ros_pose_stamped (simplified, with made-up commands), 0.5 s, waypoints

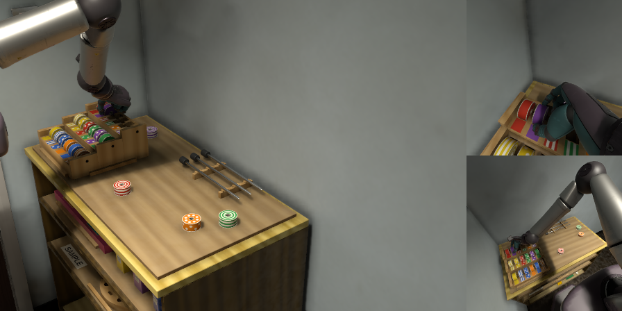R 550 285 114, -3 55 -83, 100 6 0, 27, tips 16 16 124, 15 73 126, 7 44 66, -10 41 59, -22 41 53. Base. Camera -114 -1224 784, 54 70 -46, 79 -61 0
pose: {position: {x: 0.5502, y: 0.2849, z: 0.1136}, orientation: {x: -0.655, y: -0.697, z: -0.199, w: 0.211}}
gripper: {position: 0.0272}
thumb: {thumb_x: 0.0158, thumb_y: 0.0161, thumb_z: 0.1244}
index: {index_x: 0.0152, index_y: 0.0731, index_z: 0.1256}
middle: {middle_x: 0.0066, middle_y: 0.0436, middle_z: 0.0662}
ring: {ring_x: -0.0103, ring_y: 0.0414, ring_z: 0.0587}
little: {little_x: -0.0218, little_y: 0.0414, little_z: 0.0534}
base: {forward: 0.0000, left: 0.0000, turn_left: 0.000}

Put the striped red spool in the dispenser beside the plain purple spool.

pose: {position: {x: 0.5504, y: 0.2848, z: 0.1235}, orientation: {x: -0.656, y: -0.697, z: -0.199, w: 0.211}}
gripper: {position: 0.0435}
thumb: {thumb_x: 0.0157, thumb_y: 0.0066, thumb_z: 0.1243}
index: {index_x: 0.0152, index_y: 0.0863, index_z: 0.1255}
middle: {middle_x: 0.0066, middle_y: 0.0436, middle_z: 0.0726}
ring: {ring_x: -0.0104, ring_y: 0.0404, ring_z: 0.0627}
little: {little_x: -0.0209, little_y: 0.0391, little_z: 0.0566}
base: {forward: 0.0000, left: -0.0001, turn_left: 0.000}
